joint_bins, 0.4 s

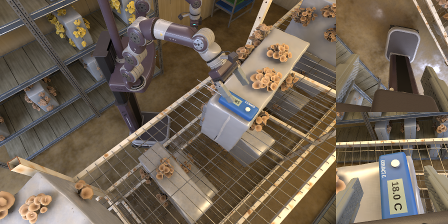R joints 25 20 -9 73 -12 44 -165, 554 -455 1641, 65 -47 -61, -58 -81 0, 90. L joints 0 11 1 115 0 54 0, 394 188 1364, 0 0 -100, 0 -100 0, 94. Torso joints 992. Camera 354 -888 2235, -7 48 -87, 100 9 -3

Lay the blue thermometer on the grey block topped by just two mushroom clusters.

125 111 127 140 126 135 131 244 128 129 128 127 128 128 128 255 128
